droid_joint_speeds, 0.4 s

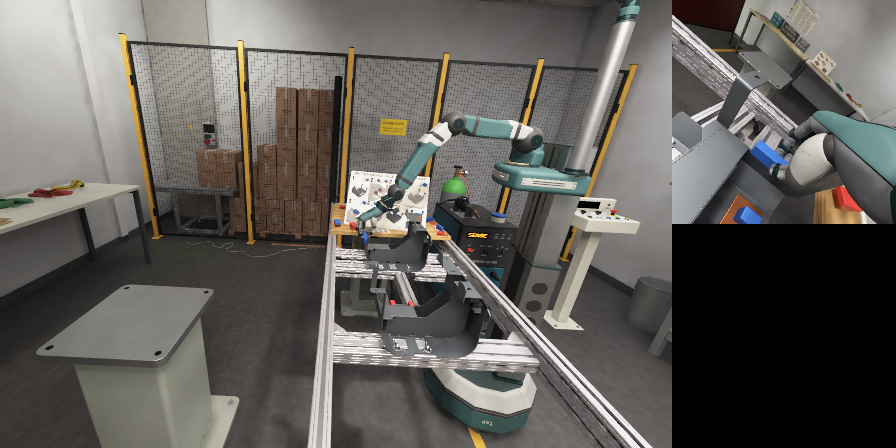R joints -17 76 76 -11 5, 687 214 47, 2 6 -100, 97 23 4, 8, tips 15 35 124, 22 58 125, 4 58 125. Torso joints 937. Base. Camera 569 1398 517, 20 -92 -34, -97 -23 5

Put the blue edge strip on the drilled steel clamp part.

[0.00, 0.04, -0.03, -0.01, 0.00, 1.00, 0.000, 0.000, 0.000, 0.000, 0.000, 0.000, 0.000, 0.000, 0.000, 0.000, 0.000, 0.000, 0.000]
